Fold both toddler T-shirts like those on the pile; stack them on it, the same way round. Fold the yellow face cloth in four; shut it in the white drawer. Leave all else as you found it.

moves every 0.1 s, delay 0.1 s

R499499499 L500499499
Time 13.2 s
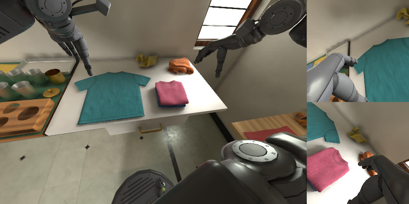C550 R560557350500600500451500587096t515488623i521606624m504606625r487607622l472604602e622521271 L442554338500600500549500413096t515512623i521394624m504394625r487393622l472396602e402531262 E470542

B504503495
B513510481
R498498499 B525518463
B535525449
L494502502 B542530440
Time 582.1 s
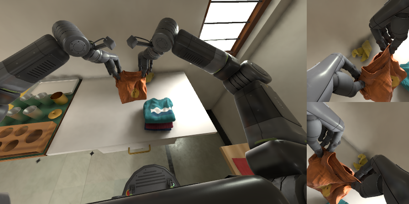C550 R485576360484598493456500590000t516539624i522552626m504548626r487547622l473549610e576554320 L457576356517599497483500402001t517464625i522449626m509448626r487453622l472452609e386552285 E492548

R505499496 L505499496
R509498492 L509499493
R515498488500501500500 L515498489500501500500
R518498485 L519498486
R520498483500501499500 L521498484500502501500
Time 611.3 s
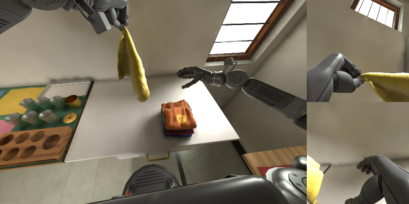C550 R535583357412547493487490599080t515499624i521594625m504594626r488595621l472596607e627565274 L471525355493576564433544440000t516455624i522444627m505460622r487454622l472451609e389526283 E492548

B500518499
B500534499
R492497498 B500545499
L489499497 B500548499
B500543499
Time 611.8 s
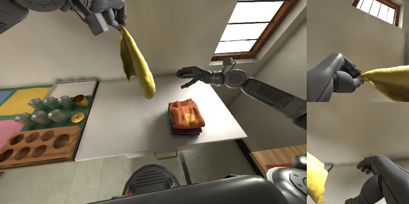C550 R534582357412547493486489598080t515499624i521594625m504594626r488595621l472596607e627565274 L470525354493576565433545440000t516455624i522444627m505460622r487454622l472451609e388526282 E492548

B500532499
B500515499
hold
hold
hold
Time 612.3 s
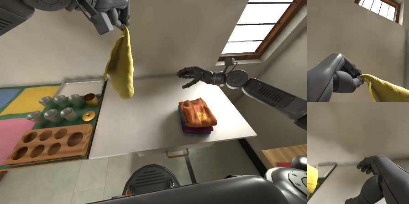C550 R535583357412547493487490599080t515499624i521594625m504594626r488595621l472596607e627565273 L472525355492576564433544440000t516455624i522444627m505460622r487454622l472451609e390525283 E492548

hold
hold
hold
hold
hold
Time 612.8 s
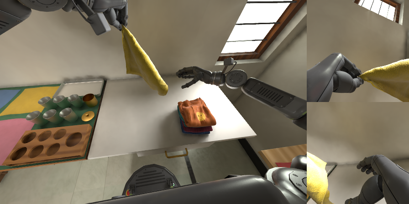C550 R535583357412547493487490599080t515499624i521594625m504594626r488595621l472596607e628565274 L471525354493576565433544440000t516455624i522444627m505460622r487454622l472451609e390526283 E492548

hold
hold
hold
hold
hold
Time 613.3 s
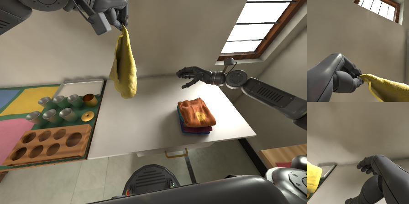C550 R535583357412547493487490599080t515499624i521594625m504594626r488595621l472596607e627565274 L471525354493576565433544440000t516455624i522444627m505460622r487454622l472451609e389526282 E492548

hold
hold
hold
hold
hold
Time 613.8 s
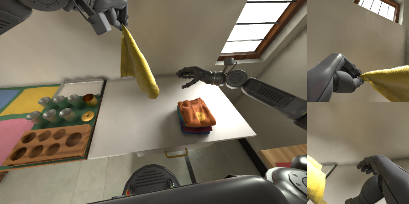C550 R535583357412547493487490599080t515499624i521594625m504594626r488595621l472596607e627565274 L471525354493576565433544440000t516455624i522444627m505460622r487454622l472451609e389526283 E492548

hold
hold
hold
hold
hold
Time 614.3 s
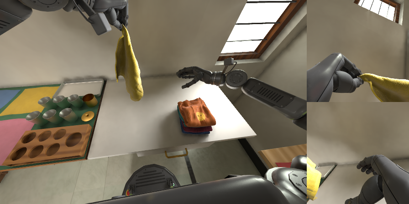C550 R535583357412547493487490599080t515499624i521594625m504594626r488595621l472596607e627565274 L471525354493576565433544440000t516455624i522444627m505460622r487454622l472451609e389526283 E492548

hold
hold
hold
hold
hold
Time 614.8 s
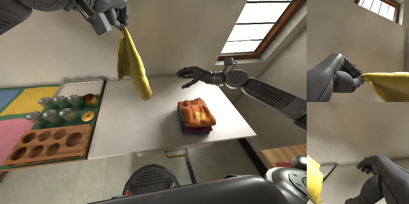C550 R535583357412547493487490599080t515499624i521594625m504594626r488595621l472596607e627565274 L471525354493576565433544440000t516455624i522444627m505460622r487454622l472451609e389526283 E492548

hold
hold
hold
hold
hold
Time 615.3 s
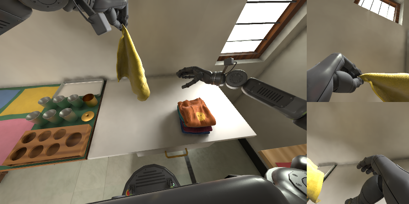C550 R535583357412547493487490599080t515499624i521594625m504594626r488595621l472596607e627565274 L471525354493576565433544440000t516455624i522444627m505460622r487454622l472451609e389526283 E492548

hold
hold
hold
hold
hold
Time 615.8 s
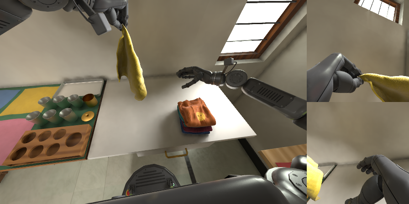C550 R535583357412547493487490599080t515499624i521594625m504594626r488595621l472596607e627565274 L471525354493576565433544440000t516455624i522444627m505460622r487454622l472451609e389526283 E492548

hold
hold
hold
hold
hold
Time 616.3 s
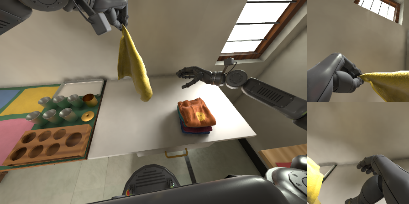C550 R535583357412547493487490599080t515499624i521594625m504594626r488595621l472596607e627565274 L471525354493576565433544440000t516455624i522444627m505460622r487454622l472451609e389526283 E492548

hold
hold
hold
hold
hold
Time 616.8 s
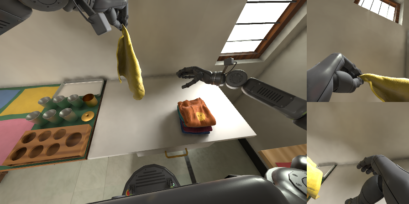C550 R535583357412547493487490599080t515499624i521594625m504594626r488595621l472596607e627565274 L471525354493576565433544440000t516455624i522444627m505460622r487454622l472451609e389526283 E492548

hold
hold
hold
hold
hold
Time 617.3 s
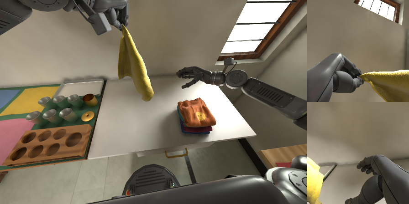C550 R535583357412547493487490599080t515499624i521594625m504594626r488595621l472596607e627565274 L471525354493576565433544440000t516455624i522444627m505460622r487454622l472451609e389526283 E492548

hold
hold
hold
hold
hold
